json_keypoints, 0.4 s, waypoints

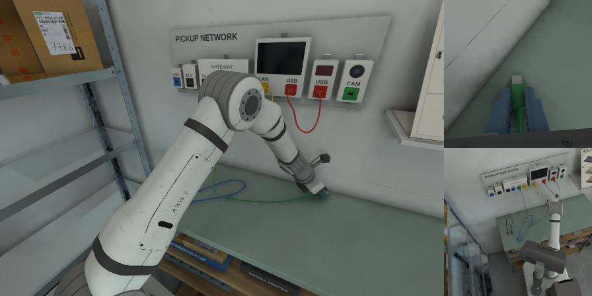R 715 -247 18, 47 -46 -75, -70 -71 0, 15. Base. Camera 44 -264 549, 72 50 -49, 55 -83 -4
{"arm": {"points": [658.4, -192.0, 108.3, 726.9, -235.1, 18.0, 702.4, -259.9, 17.9]}, "base": [0.0, 0.0, 0.000]}

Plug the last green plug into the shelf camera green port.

{"arm": {"points": [646.4, -193.9, 124.9, 710.0, -242.3, 34.7, 695.9, -256.5, 34.7]}, "base": [0.2, 0.0, 0.000]}
